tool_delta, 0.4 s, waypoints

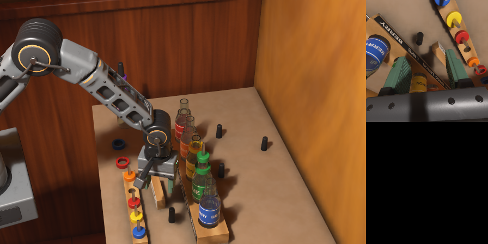R -63 1011 995, 1 100 0, -97 1 23, 56. Base. Camera 1178, 0 63 78, 100 0 0

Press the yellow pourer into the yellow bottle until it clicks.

R513559541499500474500 B500500500
